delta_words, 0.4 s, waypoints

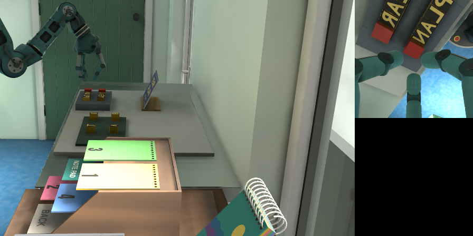R -314 412 1623, 1 100 -1, -100 1 -10, 24, tips 0 -23 151, 16 10 150, -17 10 151. Camera 517, 2 33 95, 100 -5 0

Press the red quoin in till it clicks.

R left 1 up 67 tipaway 0 open 25t500490501i512507502m488507502
